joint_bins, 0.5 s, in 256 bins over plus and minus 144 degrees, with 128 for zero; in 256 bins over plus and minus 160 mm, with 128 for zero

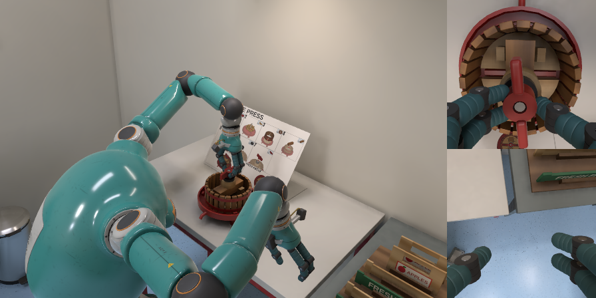R joints 144 104 -98 129 99 -86 115, 433 -321 178, 31 -6 -95, 45 -87 20, 59, tips 0 -39 145, 12 37 146, -12 38 146. L joints 134 74 -83 121 116 -89 16, 398 151 167, 0 0 -100, -50 87 0, 21, tips 0 20 145, 12 -20 146, -12 -18 146. Torso joints 400. Base. Camera 81 -932 882, 23 84 -49, 97 -24 4

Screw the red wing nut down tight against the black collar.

128 128 128 128 128 128 128 121 128 128 128 128 128 128 128 128 128 123 127 135 128 126 125 75 13 128 130 129 128 126 128 128 126 128 128 128 128 128
